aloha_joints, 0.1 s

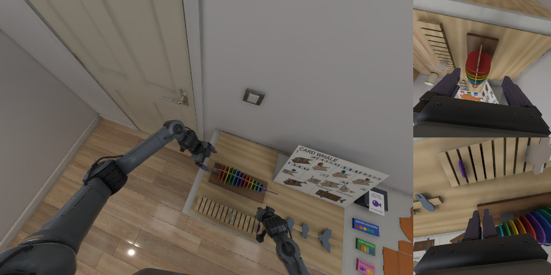R joints -36 23 -14 108 0 -55 40, 232 -277 133, 25 -6 -97, 24 97 0, 11. L joints 38 18 -57 66 -68 -15 8, 440 18 219, -14 -51 -85, 97 -26 -1, 94. Torso joints 772. Base. Camera 218 8 1041, 39 5 -92, 13 -99 0
[0.668, 0.320, -0.998, 1.145, -1.194, -0.270, 0.134, 1.00, -0.634, 0.410, -0.241, 1.886, -0.003, -0.963, 0.706, 0.11, 0.772, 0.000, 0.000, 0.000]

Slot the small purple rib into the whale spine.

[0.668, 0.320, -0.998, 1.146, -1.194, -0.270, 0.134, 1.00, -0.711, 0.433, -0.285, 1.854, 0.087, -0.855, 0.680, 0.11, 0.772, 0.000, 0.000, 0.000]
